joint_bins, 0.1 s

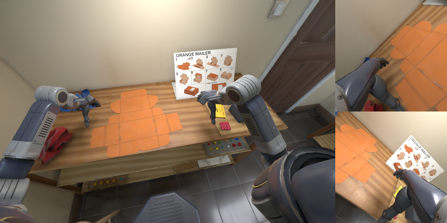R joints 64 46 -63 119 40 -97 20, 446 -252 1006, -5 -1 -100, 99 8 -6, 96, tips 15 -25 115, 21 117 117, 4 118 118, -13 119 114, -28 111 98. L joints 51 56 -65 81 48 -77 8, 572 288 935, -14 2 -99, -98 15 15, 96, tips 15 25 115, 21 -118 117, 4 -118 118, -13 -118 115, -28 -111 98. Torso joints 620. Base. Head -10 52. Camera 109 -14 1474, 61 -11 -79, -18 -98 0

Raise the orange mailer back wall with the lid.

109 138 128 111 131 134 135 255 128 129 129 128 126 129 128 125 129 128 125 129 128 124 130 128 128 128 128 128 128 128 255 128 127 128 128 131 129 128 131 129 128 131 129 128 130 128 127 128 128 128 128 128
